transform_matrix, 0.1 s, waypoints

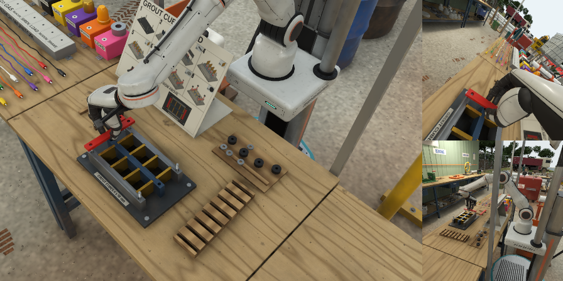R 690 -118 107, 0 -2 -100, -1 -100 2, 17, tips 21 48 176, 34 86 178, 8 86 178, -14 61 80, -31 59 72. Base. Camera 1090 584 1011, -50 -40 -77, -69 72 7
matrix: 1.000 -0.012 -0.004 0.690 -0.012 -1.000 -0.017 -0.118 -0.004 0.017 -1.000 0.107; gripper: 0.017; thumb: 0.021 0.048 0.176; index: 0.034 0.086 0.178; middle: 0.008 0.086 0.178; ring: -0.014 0.061 0.080; little: -0.031 0.059 0.072
base: 0.000 0.000 0.000

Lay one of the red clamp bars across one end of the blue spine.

matrix: 1.000 -0.012 -0.004 0.690 -0.012 -1.000 -0.017 -0.118 -0.004 0.017 -1.000 0.095; gripper: 0.003; thumb: 0.022 0.061 0.173; index: 0.032 0.079 0.176; middle: 0.008 0.081 0.175; ring: -0.015 0.061 0.080; little: -0.030 0.058 0.073
